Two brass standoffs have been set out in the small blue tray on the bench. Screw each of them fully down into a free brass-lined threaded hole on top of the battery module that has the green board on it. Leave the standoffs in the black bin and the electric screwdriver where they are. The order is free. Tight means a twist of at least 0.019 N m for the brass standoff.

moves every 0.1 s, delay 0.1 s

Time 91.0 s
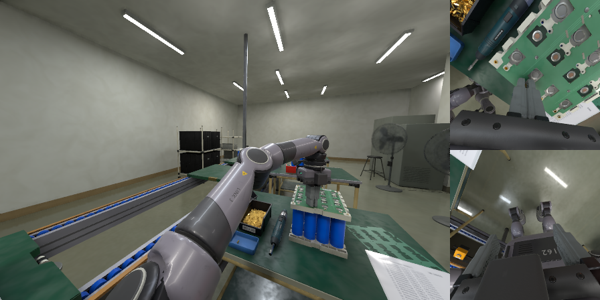C506 R567516254500600500529500404094e540485192 L578562380499600500600501498004e518521344

L499500500499554500500
L499500500499554500500
L499500500500554500500e500505503
L499500500500554500500
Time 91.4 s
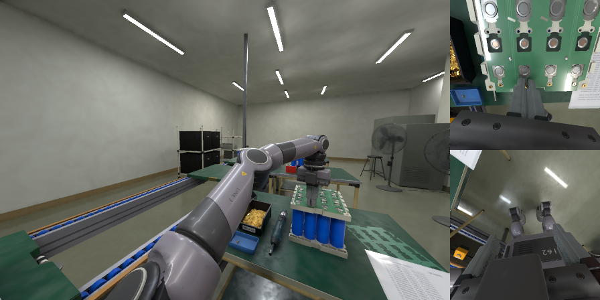C506 R567516254500600500529500404094e540485191 L578562380500600500568500427004e518521344

L499500500500554500500
L499500500500554500500
L499500500499554500500
L499500500499554501500
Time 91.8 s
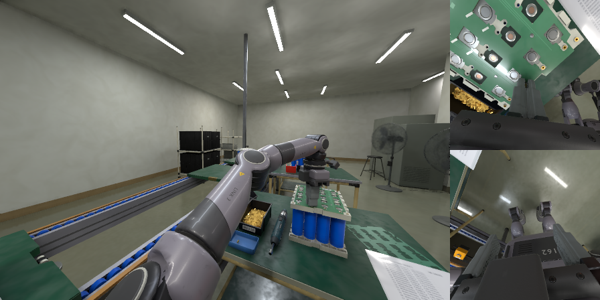C506 R567515254500600500529500404094e540485192 L578562380500600500504500400004e517522345

L499500500500554501500
L499500500500555500500
L499500500499554500500e499504503
L499500500499554500500
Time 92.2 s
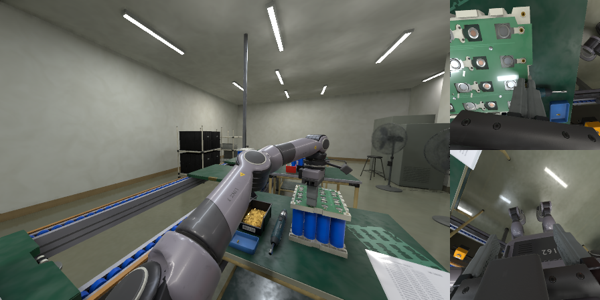C506 R567516254500600500529500404094e540485192 L578562380499600500424500435004e518523345

L499500500500554500500
L499500500500554500500
L499500500499554500500
L499500500499554500500
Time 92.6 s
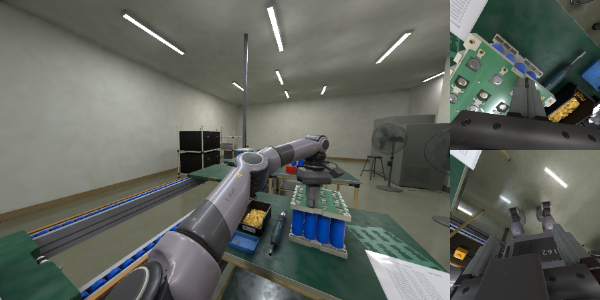C506 R567516254500600500529500404094e540485192 L578562380500600500400500510004e517524346

L499500500500551500500
L499500500500532501500
L499500500500512501500
hold
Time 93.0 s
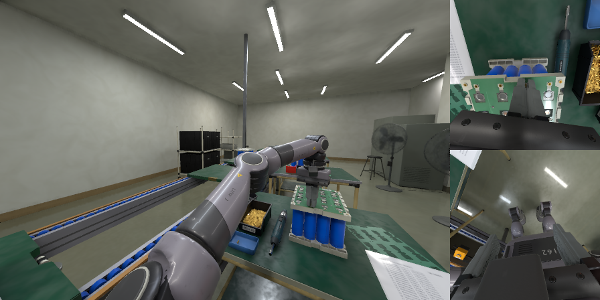C506 R567516254500600500529500404094e540485192 L578562380500600500427500568004e517524346

hold
L499500500500499500510
L499500500500499500508
hold
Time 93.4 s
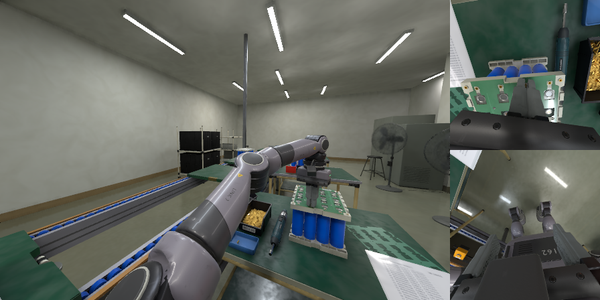C506 R567516254500600500529500404094e540485192 L578562380500600500430500571004e517524346

hold
L501500500500496500500
L501500500500478500500e503503500
L500500500500458501500
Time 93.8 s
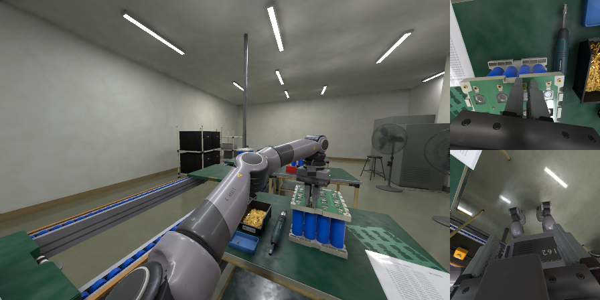C506 R567516254500600500529500404094e540485191 L578562380500600500428500569012e517524346

L500500500500448501500
L500500499501446500500
L500500500501445500500
L500500501500445500500
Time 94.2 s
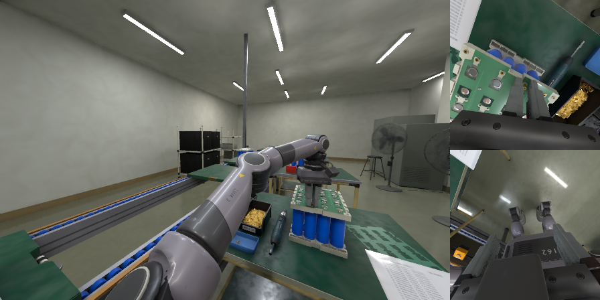C506 R567516254500600500529500404094e540485192 L578562380499600500400499507012e518524345

L501500500500446500500e500502500
L500500500501446500500
L499500500501446500500
L500499500500446500500
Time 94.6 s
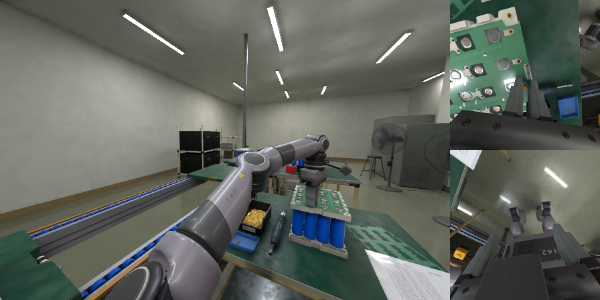C506 R567516254500600500530500404094e540485192 L578562380499600500426499433012e518524345

L500500500500446500500
L500501500501446500500
L500500500501446500500
L500499500500445500500
